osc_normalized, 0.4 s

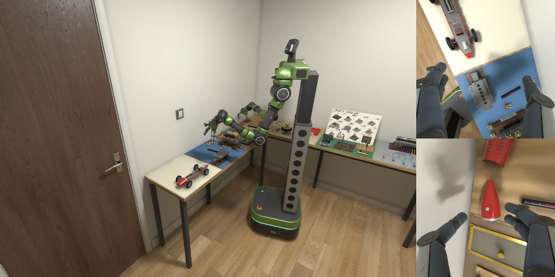R 491 -620 889, 25 -26 -93, -96 8 -28, 65, tips 0 -42 146, 12 41 147, -12 40 147. L 588 336 1053, 29 13 -95, 69 -71 11, 126, tips 0 75 145, 12 -74 147, -12 -74 147. Base. Camera 70 1819 1786, 30 -85 -42, -95 -32 -3

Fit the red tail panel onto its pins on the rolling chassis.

[0.032, -0.031, -0.138, 0.249, 0.255, -0.018, -0.05, 0.000, 0.000, 0.000, 0.000, 0.000, 0.000, 0.000, 0.000, 0.000, 0.000, 0.000, 0.000, 0.000, 0.000, 0.000, -1.00, 0.000, 0.000, 0.000, 0.000, 0.000, 0.000, 0.000, 0.000, 0.000, 0.000, 0.000, 0.000]
